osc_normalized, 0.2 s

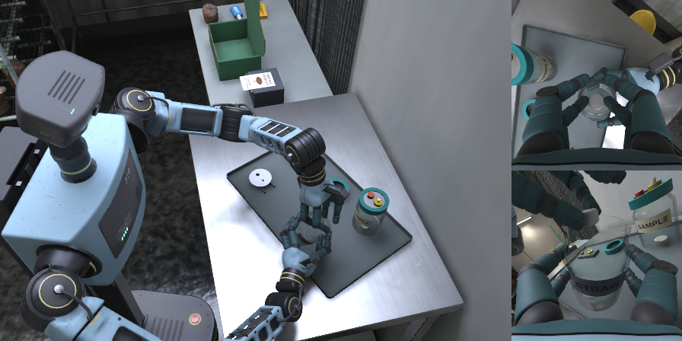R 525 126 87, 22 98 4, 86 -17 -49, 72, tips 19 -44 131, 19 44 131, -19 44 131, -19 -44 131. L 556 105 160, 30 -22 -93, -58 -81 0, 18, tips 19 17 131, 19 -17 131, -19 -19 132, -19 18 132. Base. Camera 482 -522 1118, -9 62 -78, 99 13 -1

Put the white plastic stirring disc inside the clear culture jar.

[0.000, 0.000, 0.000, 0.000, 0.000, 0.000, -0.02, 0.000, 0.000, 0.000, 0.000, 0.000, 0.000, 0.000, 0.000, 0.000, 0.000, 0.000, 0.000, 0.000, 0.000, 0.000, 0.000, 0.000, 0.000, 0.62, 0.000, 0.028, 0.000, 0.000, -0.027, -0.005, 0.000, -0.025, -0.003, 0.000, 0.027, 0.000, 0.000, 0.000, 0.000]
